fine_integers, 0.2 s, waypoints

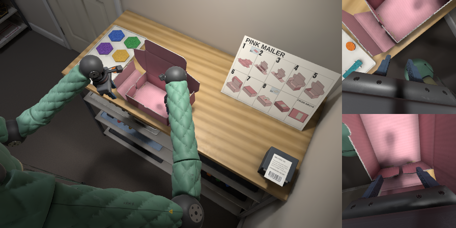R 726 -323 89, 0 0 -100, 100 -1 0, 90. L 612 -60 135, 19 -10 -98, -78 -62 -9, 45. Base. Camera 216 -646 1095, 40 28 -87, 54 -84 -2
72649,-32284,8852,22329,22060,-44,9038,61234,-6027,13463,28023,-13643,3373,4456,0,0,0

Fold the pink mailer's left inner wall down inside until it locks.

72704,-32277,8639,22332,22041,-24,9027,61392,-912,13414,29513,-9598,4559,4856,-11,2,-2
